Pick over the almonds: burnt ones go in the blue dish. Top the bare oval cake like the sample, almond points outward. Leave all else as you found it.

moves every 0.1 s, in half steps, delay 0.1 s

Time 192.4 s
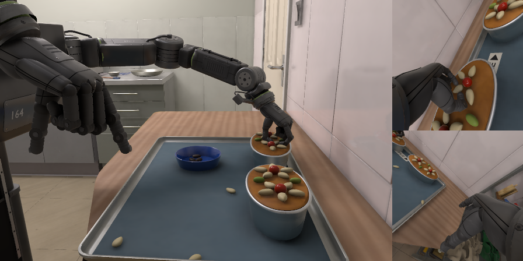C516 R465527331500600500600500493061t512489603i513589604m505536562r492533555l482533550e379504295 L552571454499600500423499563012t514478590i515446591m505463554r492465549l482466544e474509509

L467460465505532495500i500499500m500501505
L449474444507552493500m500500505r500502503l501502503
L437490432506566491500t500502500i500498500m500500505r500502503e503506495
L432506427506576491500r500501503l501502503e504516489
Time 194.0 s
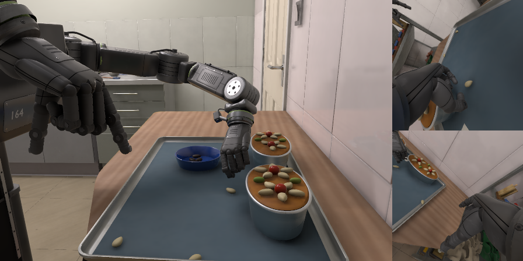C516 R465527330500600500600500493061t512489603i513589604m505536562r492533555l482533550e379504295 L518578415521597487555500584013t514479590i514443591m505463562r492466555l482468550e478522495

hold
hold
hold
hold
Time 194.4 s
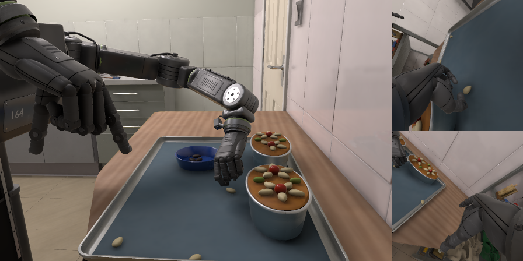C516 R465527331500600500600500493061t512489603i513589604m505536562r492533555l482533550e379504295 L516580413521596485560499580013t514479590i514443591m505463562r492466555l482468550e478523494

L498510502
L498522502500498500500
L498530502
L499530504t500497500i500503500
L499524504500498500500t500495500i500505500
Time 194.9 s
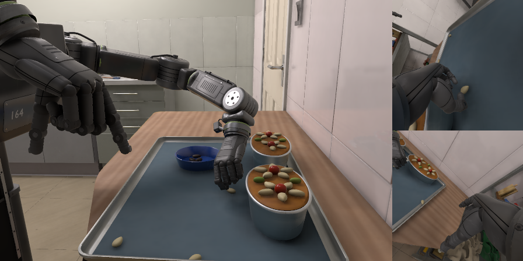C516 R465527330500600500600500493061t512489603i513589604m505536562r492533555l482533550e379504295 L516583413521597485559500581013t514479590i514443591m505463562r492466555l482468550e478524493

L496518503
L498508502i500505500
Li500505500
Lt500499500
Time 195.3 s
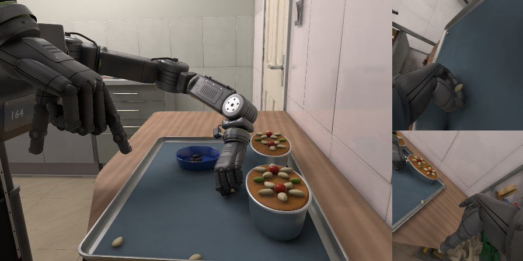C516 R465527330500600500600500493061t512489603i513589604m505536562r492533555l482533550e379504295 L516586413521597485559500581007t514474590i515447591m505463562r492466555l482468550e478526493

L498500502i500503500
L499488504t500500499i500502499m500500499l500500499e504488499
L501472506500496500500t501498498i501503498m500500497r500500497l500500498
L512448520500486500500l501500498
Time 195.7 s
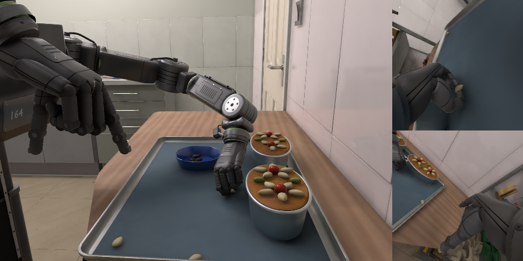C516 R465527330500600500600500493061t512489603i513589604m505536562r492533555l482533550e379504295 L516586413521597485558500581006t514474590i515450592m505463562r492466555l482467550e478525493

L523432536500472500500i500503499m500500497l501500498
L544424565500452500500t500498500i500502500m500500497r500500498l501499498
L561428590500434500500e481452573
L577436608500422500500r500499498l500499499e477450573
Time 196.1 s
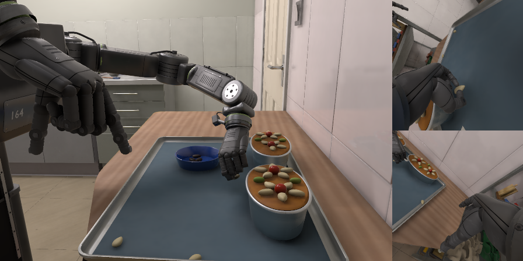C516 R465527330500600500600500493061t512489603i513589604m505536562r492533555l482533550e379504295 L520577418523597488547499588005t515474590i515451591m505463558r492466552l483467548e477520499

L582444615500418500500t500497499i501503499e472450570
L580456614500424500500l500500499e474460558
L574464604500434500500i500503499e481470540
L558480583500452498500e488484525
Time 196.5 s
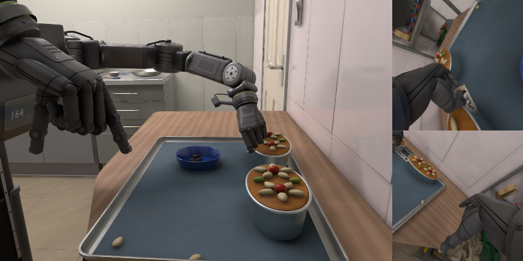C516 R465527331500600500600500493061t512489603i513589604m505536562r492533555l482533550e379504295 L534567438526597501500499600004t515474590i516451592m505463557r492465551l482466546e472511512

L541494560500468498500
L523504535
L509504517500492500500
hold
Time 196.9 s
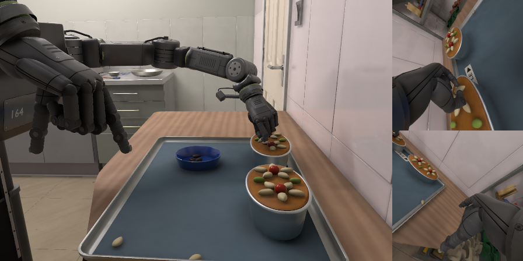C516 R465527331500600500600500493061t512489603i513589604m505536562r492533555l482533550e379504295 L541566448525597505483500598004t515474590i515451592m505463557r492465551l482467546e471510514

hold
hold
L496508499500504498500
L496516499500508498500
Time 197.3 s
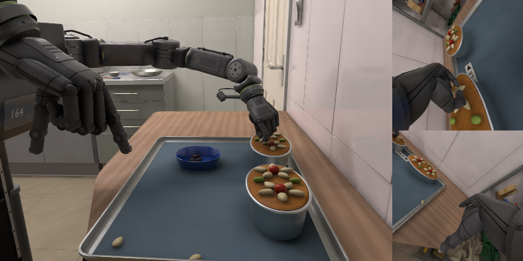C516 R465527331500600500600500493061t512489603i513589604m505536562r492533555l482533550e379504295 L542566448525597505481499598004t515474590i515451592m505463557r492465551l482467546e471510514

L496522499500510500500
L498522500500508500500t500498500i500502499
L498518500500506500500t500499500i500501500
L498512500t500501500i500499500
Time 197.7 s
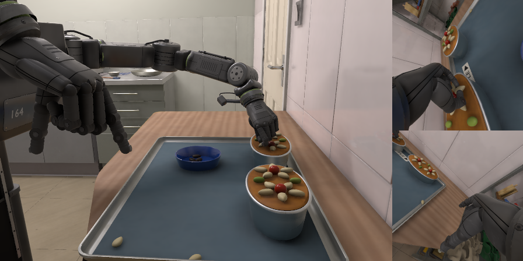C516 R465527331500600500600500493061t512489603i513589604m505536562r492533555l482533550e379504295 L542570448526597504486499599004t515474591i515451592m505463557r492465551l482467546e471512514

L496508501t500502500i500498500
Lt500503500i500497500
Lt500503500i500497500
L498496500i499495500m500500502r500500502l500500501
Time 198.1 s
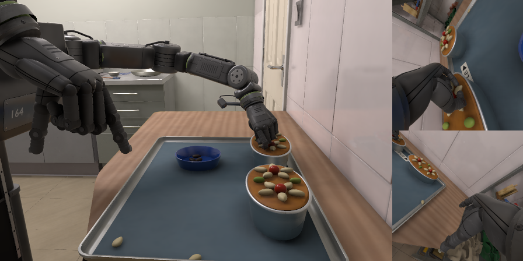C516 R465527331500600500600500493061t512489603i513589604m505536562r492533555l482533550e379504295 L541571448526597504487500599008t515476591i515448592m505463557r492465551l482467546e471514514

L498486500m500500504
L496474503m500500504r500500503
L489456508t500499500m500500503l500500501
L479440518t500502500i500497499l500500501
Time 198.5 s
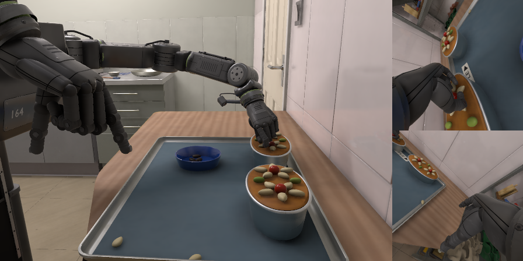C516 R465527331500600500600500493061t512489603i513589604m505536562r492533555l482533550e379504295 L541568448526597504487500599011t515477590i514444592m505463561r492465553l482467547e471512514

L458428538t499508501i499492499m500500501r500500501l500500501e471464550
L439424558t498512501i499487499l500500501e451462568
L422424575t498514505i498484506r500501501l500500501e435464581
L413428581t499516510i499483513l500500501
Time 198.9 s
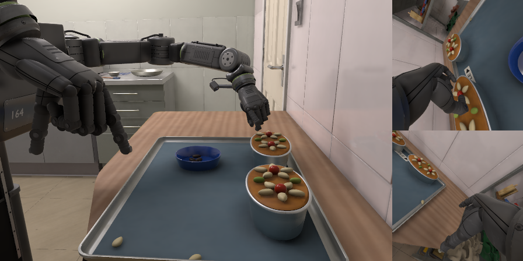C516 R465527331500600500600500493061t512489603i513589604m505536562r492533555l482533550e379504295 L533556455526596504487500599028t513488592i513432593m505463562r492465554l482467548e464506524

L415436579t500517512i500485513l500500501
L423444571t503518507i501489506r500500501
L441456555t501511503i501493501l501501501
L457468540t499505500i500495499
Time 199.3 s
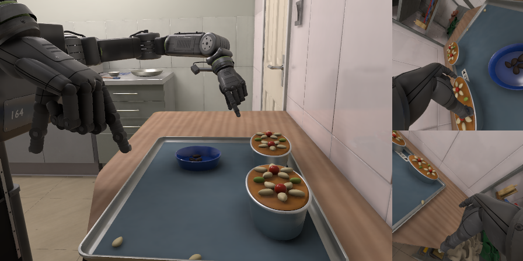C516 R465527331500600500600500493061t512489603i513589604m505536562r492533555l482533550e379504295 L522547466527596504487500599055t514506604i513415605m505463562r492466555l482467549e454504534

L474482523t498503499
Lt499501500
hold
hold
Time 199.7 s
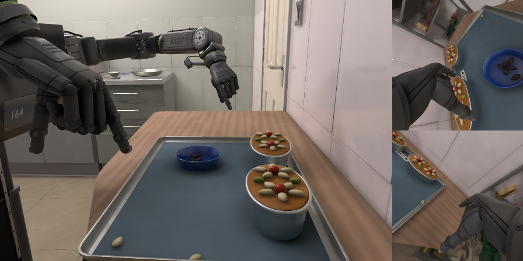C516 R465527331500600500600500493061t512489603i513589604m505536562r492533555l482533550e379504295 L518544470526596504487500599061t513510603i513411604m505463562r492466556l483468550e449504538

hold
hold
hold
hold
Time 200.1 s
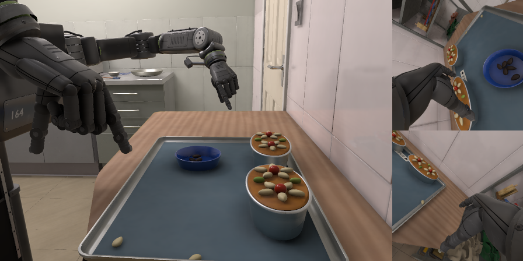C516 R465527331500600500600500493061t512489603i513589604m505536562r492533555l482533550e379504295 L518544470526597504487500599061t513510603i513411604m505463562r492466556l483468550e448504538

hold
hold
hold
hold
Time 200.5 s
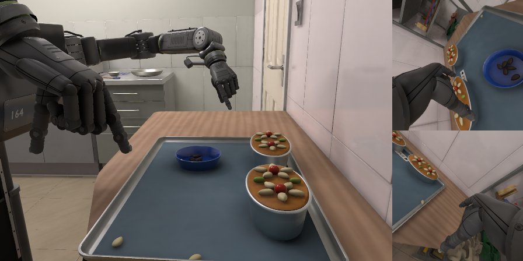C516 R465527331500600500600500493061t512489603i513589604m505536562r492533555l482533550e379504295 L518544470526597504487500599061t513510603i513411604m505463562r492466556l483468550e449504538

done
